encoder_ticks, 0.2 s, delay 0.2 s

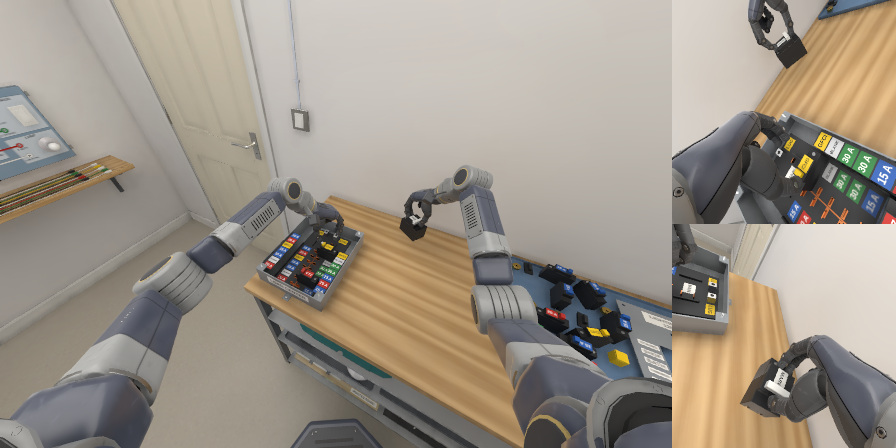R joints 27 60 -22 52 40 -77 -32, 676 -306 164, -1 0 -100, 91 41 0, 39, tips 15 19 125, 23 73 125, 6 72 126, -10 43 56, -22 42 51. L joints 10 70 -64 48 77 -62 -33, 641 -6 138, 0 0 -100, -48 88 0, 53, tips 15 -13 124, 24 -80 125, 7 -81 126, -10 -41 66, -21 -39 59. Torso joints 657. Base. Head -3 43. Camera 119 -5 673, 73 -4 -68, -5 -100 0
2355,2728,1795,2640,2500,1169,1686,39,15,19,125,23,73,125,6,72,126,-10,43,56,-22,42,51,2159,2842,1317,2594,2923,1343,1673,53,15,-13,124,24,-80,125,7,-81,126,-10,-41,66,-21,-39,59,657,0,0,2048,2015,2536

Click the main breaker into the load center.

2330,2752,1798,2593,2528,1176,1630,24,16,33,122,23,66,124,6,64,123,-10,43,56,-22,42,51,2160,2842,1317,2596,2922,1343,1674,53,15,-12,124,24,-80,125,7,-81,126,-10,-41,65,-21,-39,59,657,0,0,2048,2015,2536
